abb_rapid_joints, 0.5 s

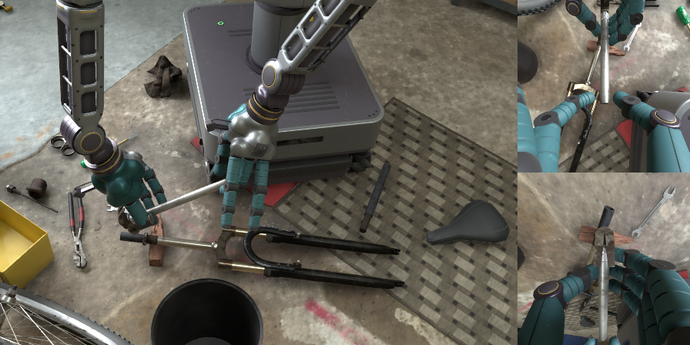R joints 47 103 -12 48 21 32 113, 455 -444 166, -2 34 -94, -100 -8 0, 15, tips 0 -23 231, 37 21 234, 0 20 234, -37 19 234. L joints -7 110 6 77 20 -10 -12, 446 -245 262, 2 -37 -93, -100 -6 0, 36, tips 0 34 232, 37 -160 210, 0 -31 234, -37 -163 207. Torso joints 23. Camera 1372 -420 1402, -62 18 -76, 20 98 7
T_ROB_R: MoveAbsJ [47.2,102.5,-11.9,48.1,20.9,31.6,113.0], vmax, fine, tool0;
T_ROB_R: g_MoveTo 14.7;
T_ROB_R: Set_thumb [0.0,-22.8,231.5];
T_ROB_R: Set_index [36.8,20.5,233.9];
T_ROB_R: Set_middle [0.0,20.2,233.7];
T_ROB_R: Set_ring [-36.8,19.3,234.2];
T_ROB_L: MoveAbsJ [-6.8,110.4,5.6,77.4,20.4,-9.9,-12.2], vmax, fine, tool0;
T_ROB_L: g_MoveTo 36.3;
T_ROB_L: Set_thumb [0.0,33.6,231.7];
T_ROB_L: Set_index [36.8,-160.1,210.4];
T_ROB_L: Set_middle [0.0,-30.9,233.9];
T_ROB_L: Set_ring [-36.8,-162.6,207.3];
Set_torso [22.5];

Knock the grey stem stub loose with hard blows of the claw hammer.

T_ROB_R: MoveAbsJ [47.1,102.3,-12.0,48.6,20.9,31.3,113.0], vmax, fine, tool0;
T_ROB_R: g_MoveTo 0.1;
T_ROB_R: Set_thumb [0.0,-6.4,225.2];
T_ROB_R: Set_index [36.9,8.9,229.1];
T_ROB_R: Set_middle [0.0,10.4,229.8];
T_ROB_R: Set_ring [-36.9,9.0,230.5];
T_ROB_L: MoveAbsJ [-7.6,114.4,5.3,71.7,20.5,-8.7,-12.0], vmax, fine, tool0;
T_ROB_L: g_MoveTo 38.6;
T_ROB_L: Set_thumb [0.0,35.0,231.8];
T_ROB_L: Set_index [36.9,-166.1,204.4];
T_ROB_L: Set_middle [0.0,-32.3,235.0];
T_ROB_L: Set_ring [-36.9,-164.1,206.1];
